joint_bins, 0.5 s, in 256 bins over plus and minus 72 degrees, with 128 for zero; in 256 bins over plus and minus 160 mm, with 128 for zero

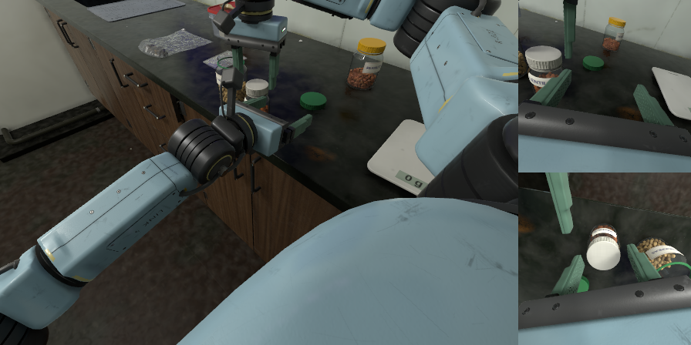R joints 95 66 -82 94 -88 102 96, 447 -414 103, 0 -1 -100, 93 37 0, 67. L joints 61 -17 -80 78 -138 23 17, 338 -382 88, 12 -97 -20, -99 -13 0, 96. Torso joints 192. Camera 77 -56 363, 48 -48 -74, -71 -71 0

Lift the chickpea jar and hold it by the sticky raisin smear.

136 114 133 104 126 141 38 154 129 128 128 128 129 128 128 222 128
